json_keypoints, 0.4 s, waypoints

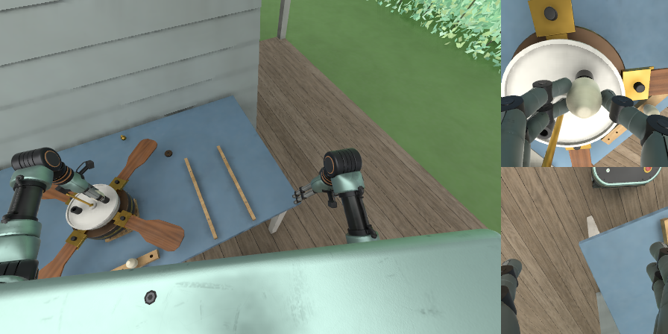R 358 -269 246, 0 0 -100, 0 100 0, 126, tips 0 -75 146, 12 74 147, -12 74 147. L 454 537 228, 0 1 -100, -57 -82 0, 27, tips 0 23 145, 12 -21 146, -12 -21 146. Base. Camera 119 -5 916, 50 -5 -87, -10 -99 0
{"right": {"points": [358.1, -269.3, 366.0, 357.9, -342.4, 246.1, 357.9, -196.3, 246.0], "thumb": [0.0, -74.9, 145.6], "index": [11.5, 73.7, 146.7], "middle": [-11.5, 73.7, 146.7]}, "left": {"points": [454.6, 536.2, 348.2, 440.9, 517.7, 228.1, 467.9, 556.3, 228.3], "thumb": [0.0, 23.4, 145.4], "index": [11.5, -20.8, 146.5], "middle": [-11.5, -20.7, 146.1]}, "base": [0.0, 0.0, 0.000]}

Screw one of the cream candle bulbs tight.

{"right": {"points": [358.3, -269.5, 365.9, 358.1, -342.7, 246.0, 358.1, -196.6, 245.9], "index": [11.5, 73.6, 146.8], "middle": [-11.5, 73.6, 146.8]}, "left": {"points": [454.1, 537.1, 347.7, 439.0, 535.6, 227.6, 469.7, 539.8, 227.7], "thumb": [0.0, 9.1, 140.6], "index": [11.5, -10.3, 142.8], "middle": [-11.5, -12.2, 143.5]}, "base": [0.1, 0.0, 0.000]}
